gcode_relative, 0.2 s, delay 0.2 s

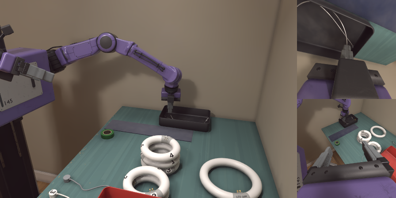R 360 -79 366, 40 74 -53, 91 -37 18, 94. L 608 460 60, -7 20 -98, -95 -30 1, 0. Base. Camera 930 -560 573, -37 84 -39, 92 40 0

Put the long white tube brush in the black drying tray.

T2 G91 G1 X-0.1 Y0.2 Z-2.9 A-0.8 B-0.3 C-0.3 S0.0
